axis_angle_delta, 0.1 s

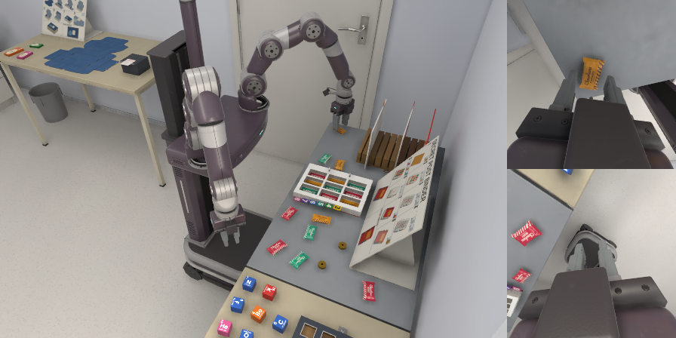R 281 -411 86, 0 0 -100, -70 -71 0, 24. L 384 384 35, 0 0 -100, -46 -89 0, 46. Base. Camera 714 -1008 1016, -37 65 -66, 89 46 -5

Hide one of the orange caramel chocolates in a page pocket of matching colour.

right position: 0.0 0.0 0.0
left position: -0.2 0.1 -1.6; rotation: 0.14 0.12 0.98 0.3
base: 0.0 0.0 0.0
